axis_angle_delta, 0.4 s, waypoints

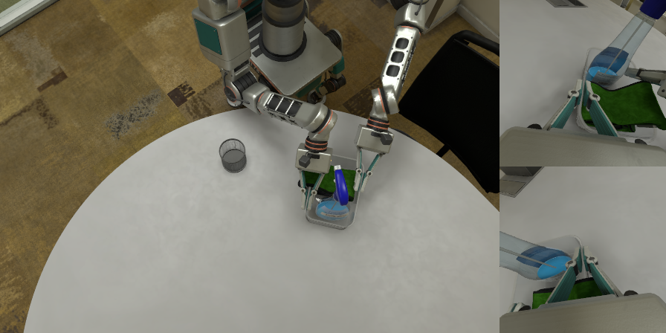R 653 -423 69, 51 -55 -67, -78 -62 -9, 4. L 710 -263 70, 49 -69 -53, -78 -62 9, 4. Camera 870 -739 1452, -29 17 -94, 61 79 -4

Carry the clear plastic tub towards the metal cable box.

right position: 0.0 0.0 1.0; rotation: -0.68 0.52 -0.52 0.1; gripper: 0.0
left position: 0.0 0.0 0.9; rotation: 0.27 0.21 0.94 0.1; gripper: 0.0
